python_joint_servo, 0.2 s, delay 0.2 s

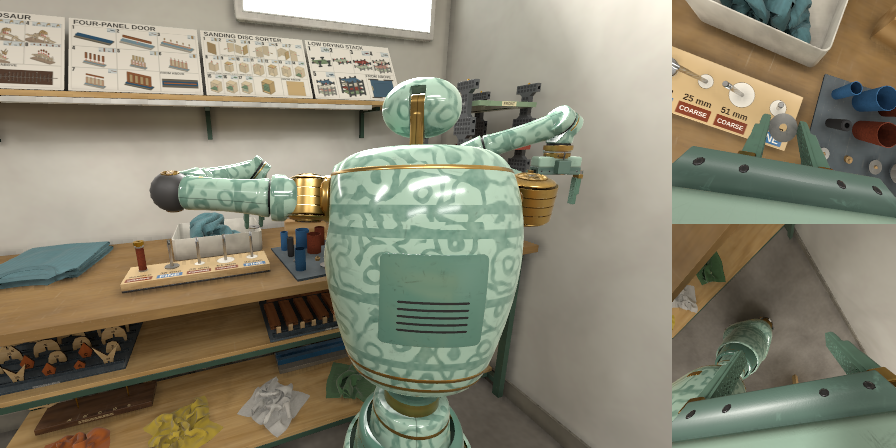R joints 110 -20 63 124 11 141 15, 318 -419 267, 0 0 -100, 0 -100 0, 110. L joints 83 99 -65 128 -136 98 33, 412 486 162, 36 23 -90, 54 -84 1, 38. Torso joints 251. Base. Camera -638 124 445, 96 7 -26, 7 -100 -1
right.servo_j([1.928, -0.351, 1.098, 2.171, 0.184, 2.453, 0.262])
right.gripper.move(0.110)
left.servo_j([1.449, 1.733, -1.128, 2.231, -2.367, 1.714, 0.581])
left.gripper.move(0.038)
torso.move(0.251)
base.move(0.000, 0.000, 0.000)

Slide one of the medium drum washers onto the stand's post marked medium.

right.servo_j([1.928, -0.351, 1.097, 2.172, 0.184, 2.452, 0.262])
left.servo_j([1.447, 1.757, -1.134, 2.221, -2.350, 1.689, 0.564])
left.gripper.move(0.024)
